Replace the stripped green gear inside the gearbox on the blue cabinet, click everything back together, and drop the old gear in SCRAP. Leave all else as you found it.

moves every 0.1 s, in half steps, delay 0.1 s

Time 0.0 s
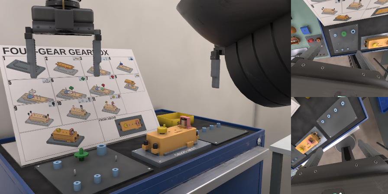C509 R559522418500600500595500532110e619426394 L459512377500600500595500532110e467433314

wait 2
L497498497
L495498494501500499500
L492496488504498499500
L489494485506498497500
L487494479507498496500
L484494476509500495500e491508457
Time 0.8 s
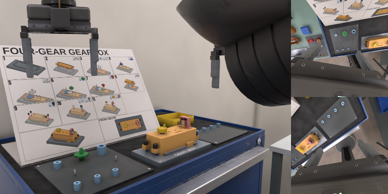C509 R559522418500600500595500532110e619426394 L457511375501600503594498533110e465435309

L480494472512500495500e490512447
L480496469513498494500e489516443
L482498468515498492500e485524438
L481502466513500491500e482530435
L483504467515502489500e481536434
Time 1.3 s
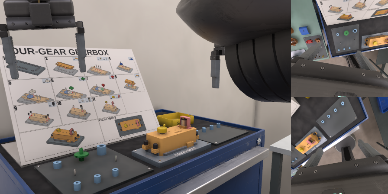C509 R559522418500600500595500532110e619426394 L453510368506599513594490533110e462439295

L485508468518504490500e478544431
L490512471521504487500e478552431
L494518476521506487500e477562432
L501522480522510486500e476570438
L506526486524512484500e475576445
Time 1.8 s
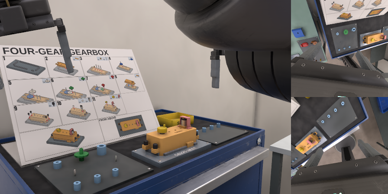C509 R559522417500600500595500532110e619426394 L450513361517595528593476527110e457452279

L513528496526516484500
L519530507526518484500
L529530517528522486500
L538528528528524486500
L548524538529528487500e470596503
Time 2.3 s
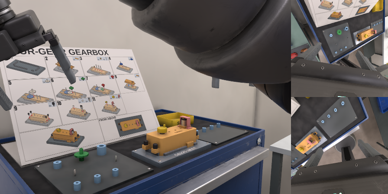C509 R559522417500600500595500532110e619426394 L454520361533584543592460506110e451473271

L556520547529530487500e469596520
L564518553528532489500e468596537
L572516559525534489500e469586552
L580514562521534487500e472574565
L589514563516534488500e476566578
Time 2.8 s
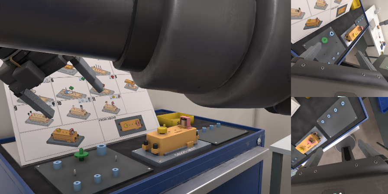C509 R559522417500600500595500532110e619426394 L468525373553569549585454474110e443494280

Re499500501 L597510563512534489500e478552589
L601506562506534492500e482534602
L606504558502536496500e485518615
L613502554500536500500e491504621
L605500545497534505500e501488618
